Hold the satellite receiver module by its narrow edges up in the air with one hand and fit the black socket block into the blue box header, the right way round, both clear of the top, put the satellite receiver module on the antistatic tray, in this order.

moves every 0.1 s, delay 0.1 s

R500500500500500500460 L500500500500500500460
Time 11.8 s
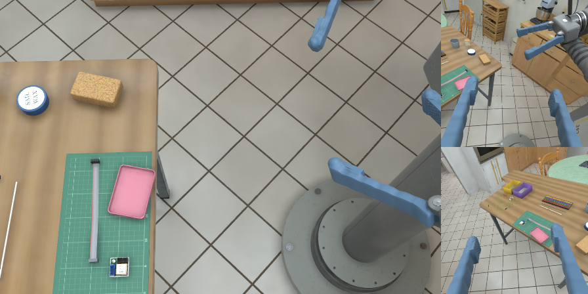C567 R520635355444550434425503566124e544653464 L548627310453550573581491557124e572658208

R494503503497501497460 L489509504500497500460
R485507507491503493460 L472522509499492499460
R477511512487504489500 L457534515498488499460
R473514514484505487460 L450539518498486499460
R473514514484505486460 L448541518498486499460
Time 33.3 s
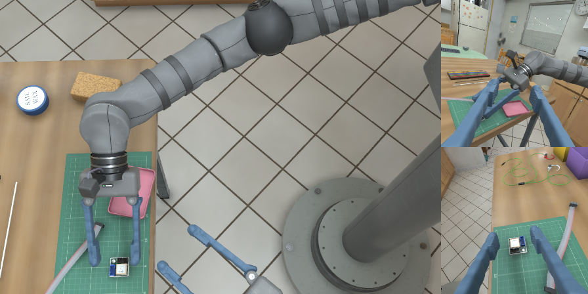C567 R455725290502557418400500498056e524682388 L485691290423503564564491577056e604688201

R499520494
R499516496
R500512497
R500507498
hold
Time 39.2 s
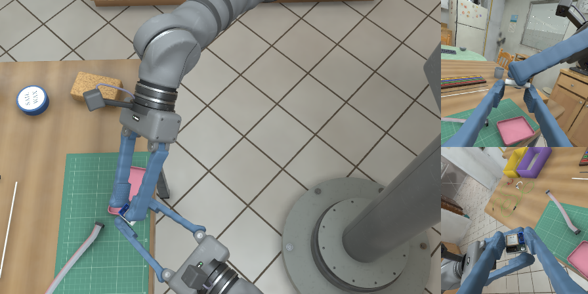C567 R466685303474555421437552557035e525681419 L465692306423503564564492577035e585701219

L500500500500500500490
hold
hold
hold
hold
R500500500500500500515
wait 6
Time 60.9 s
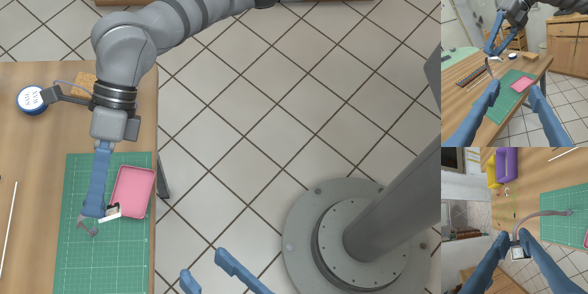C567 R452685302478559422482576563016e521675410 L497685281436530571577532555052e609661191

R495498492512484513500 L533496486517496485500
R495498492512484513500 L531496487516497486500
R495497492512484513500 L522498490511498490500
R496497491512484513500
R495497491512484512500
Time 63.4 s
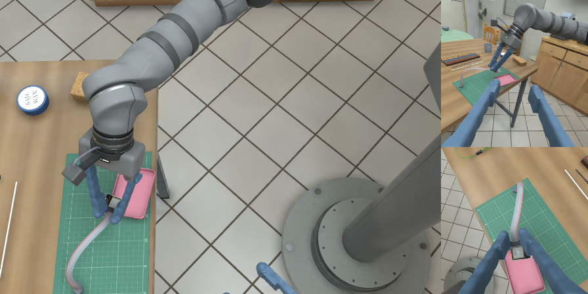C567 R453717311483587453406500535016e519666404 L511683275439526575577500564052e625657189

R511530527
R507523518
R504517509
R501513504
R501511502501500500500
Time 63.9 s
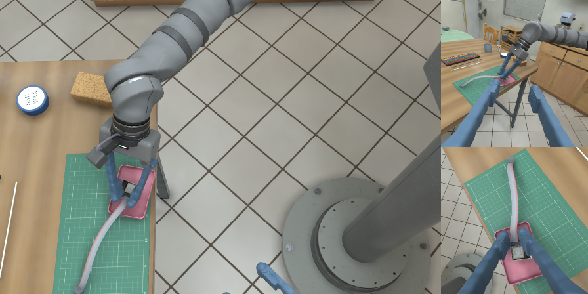C567 R457729321483587453406501535016e522674415 L511683275439526575577500564052e625657189

R500507501
hold
R500501500
hold
hold
hold
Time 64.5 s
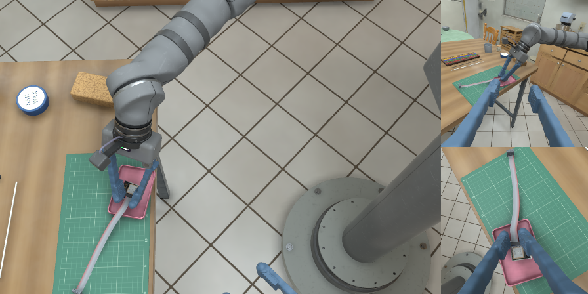C567 R457732321483587454406500535016e522675415 L511683275439526575577500564052e625657189

hold
R500501500500500500512
hold
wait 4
R499497500
R500488500
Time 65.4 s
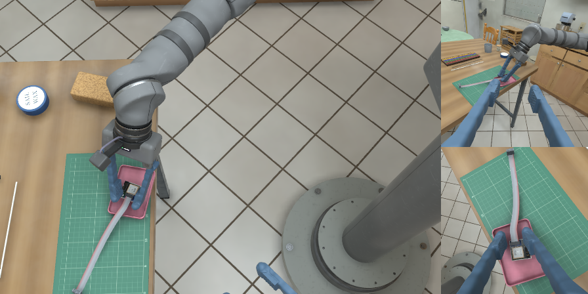C567 R457732321483587454406500535028e522675415 L511683275439526575577500564052e625657189

R500476500
R502461504
R503451508
R504443513
R506439516
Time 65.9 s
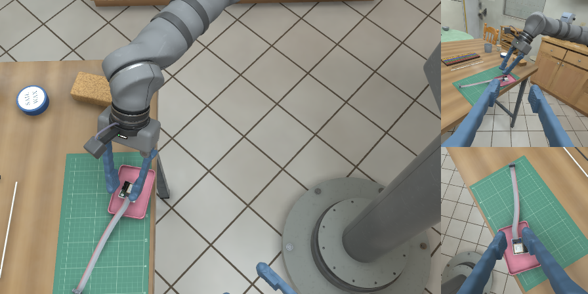C567 R457719323483587454406500535028e521669417 L511683275439526575577500564052e625657189

R506436517e499470517
R507438517
R505456512
R503477506
hold
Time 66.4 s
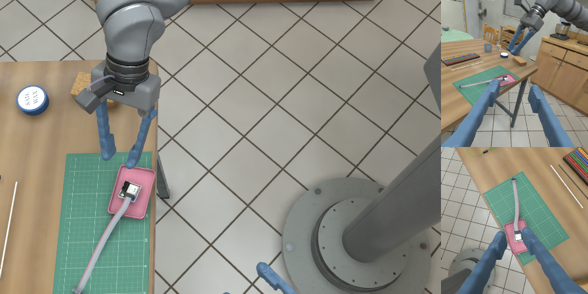C567 R460695329482587454406500535028e521657424 L511683275439526575577500564052e625657189

hold
hold
hold
hold
hold
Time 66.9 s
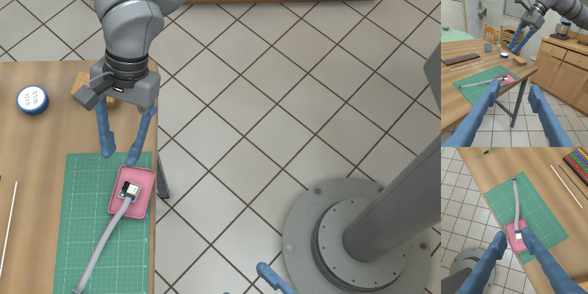C567 R460694330483587454406500535028e521656424 L511683275439526575577500564052e625657189

hold
hold
hold
hold
hold
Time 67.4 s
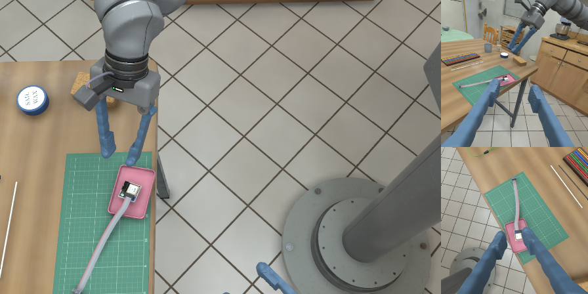C567 R460694330483587454406500535028e521656424 L511683275439526575577500564052e625657189

done
